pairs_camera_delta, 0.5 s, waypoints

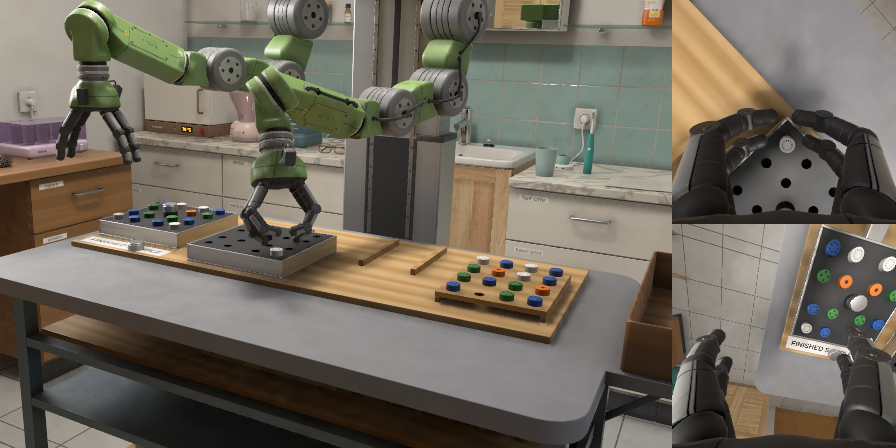R -480 -140 1424, -2 97 25, 97 8 -21, 126, tips 18 -74 147, 18 74 147, -18 74 147, -18 -74 147. L -87 25 1176, 9 99 -12, -95 5 -30, 12, tips 18 15 131, 18 -14 131, -18 -27 139, -18 30 140. Base. Camera 390, 3 -97 -24

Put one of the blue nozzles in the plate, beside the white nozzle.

R: position x=+2 y=-3 z=+3 rotation rx=-0.2 ry=+0.0 rz=+0.1 | L: position x=+175 y=+7 z=-69 rotation rx=-0.5 ry=-0.1 rz=-0.2 grip=+15 thumb thumb_x=+0 thumb_y=+7 thumb_z=+1 index index_x=+0 index_y=-8 index_z=+0 middle middle_x=+0 middle_y=+5 middle_z=-9 ring ring_x=+0 ring_y=-7 ring_z=-9 | base forward=+0 left=+0 turn_left=+0.0
